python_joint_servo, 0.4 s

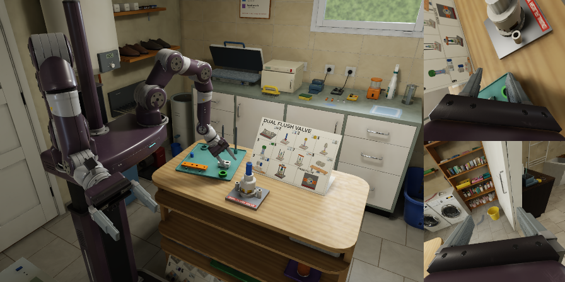R joints 31 -5 46 127 -24 -61 -169, 447 -332 1277, 94 -16 -31, -20 -98 -10, 94. L joints 70 40 62 83 135 38 -69, 270 484 949, 54 21 -82, -52 -68 -51, 52. Torso joints 925. Base. Camera 874 -706 1746, -45 77 -45, 86 50 -1
right.servo_j([0.547, -0.090, 0.807, 2.208, -0.414, -1.057, -2.949])
right.gripper.move(0.094)
left.servo_j([1.224, 0.696, 1.075, 1.451, 2.364, 0.671, -1.198])
left.gripper.move(0.052)
torso.move(0.925)
base.move(0.000, 0.000, 0.000)

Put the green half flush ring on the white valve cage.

right.servo_j([0.546, -0.091, 0.807, 2.208, -0.412, -1.056, -2.950])
left.servo_j([1.320, 0.837, 1.061, 1.439, 2.497, 0.868, -0.727])
